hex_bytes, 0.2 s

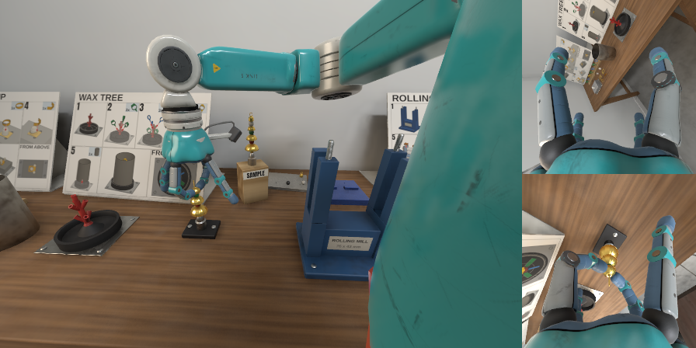R -127 192 307, 0 100 -1, -30 -1 -95, 12, tips 0 -13 110, 81 0 120, 0 13 110, -75 0 122. L -393 -36 -95, -16 57 80, 92 38 -8, 126, tips 0 73 123, 73 0 123, 0 -73 123, -73 0 123. Base. Head -53 26. Camera 287, 0 44 90, 100 0 0

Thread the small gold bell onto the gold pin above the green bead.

800800800800800800FFF8007F180A7ED80081380082681A800800800800800800800800800000800800800800800800800800800800800800800800800800800
